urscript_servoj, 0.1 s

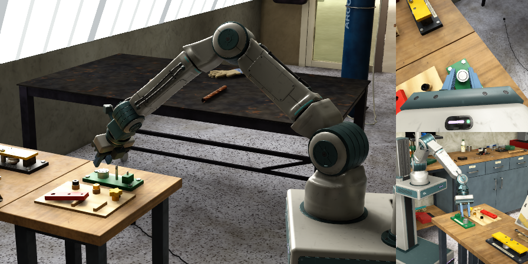R joints 37 51 28 89 -90 34 -85, 708 -282 63, 46 -46 -76, -71 -71 0, 30. Torso joints 539. Camera 248 1518 734, 9 -95 -30, -99 -10 1
servoj([0.6442, 0.8872, 0.4958, 1.5497, -1.5648, 0.5867, -1.4780])
rq_move(186)
set_torso([0.539])

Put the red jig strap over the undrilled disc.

servoj([0.6518, 0.8417, 0.5389, 1.5653, -1.5119, 0.5697, -1.5887])
rq_move(151)
